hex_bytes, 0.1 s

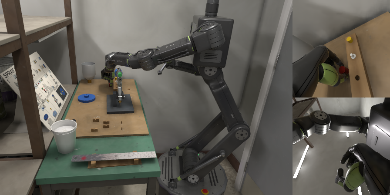R 82 228 1295, -67 -70 -24, 42 -10 -90, 5, tips 18 33 106, 18 62 108, 7 44 74, -10 40 66, -21 39 59. L -219 500 1359, 1 100 -1, 43 -1 -90, 7, tips 15 -31 125, 15 -64 126, 7 -43 74, -10 -40 66, -21 -39 59. Base. Camera 534, 2 40 92, 100 -4 0

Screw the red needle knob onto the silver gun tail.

800800800800800800F31800800800800800800800800800800800800800800800800800800800800800FFF80B7977CE81685D7CD8008007F38008007F380D80D7F3800800800
